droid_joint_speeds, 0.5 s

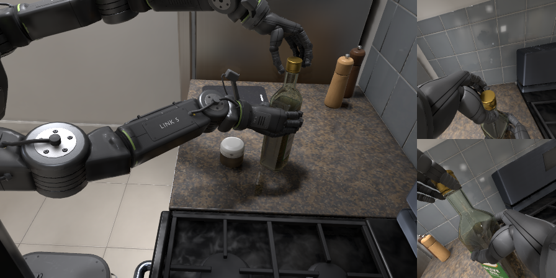R joints 79 -4 -81 40 13 -30 143, 777 109 161, 53 77 -34, 83 -56 1, 55, tips 16 6 104, 19 73 105, 5 74 105, -10 74 102, -23 74 92. L joints 104 17 -93 45 79 -49 63, 775 106 280, 30 -44 -85, -93 -33 -15, 44, tips 12 -11 104, 17 -68 105, 3 -66 105, -11 -67 102, -23 -68 92. Torso joints 737. Camera 612 -521 570, -1 78 -62, 100 4 2

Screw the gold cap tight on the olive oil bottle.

[0.00, 0.00, 0.00, 0.00, 0.00, 0.00, 0.00, 0.51, 0.000, 0.000, 0.000, 0.000, 0.000, 0.000, 0.000, 0.000, 0.000, 0.000, 0.000, 0.000, 0.003, 0.001, -0.001, 0.06, -0.22, -0.18, -0.21, -0.07, -0.24, 0.35, 0.50, 0.000, 0.000, 0.000, 0.000, 0.002, 0.000, 0.000, 0.000, 0.000, 0.000, 0.000, 0.000, 0.000, 0.000, 0.000, 0.001]
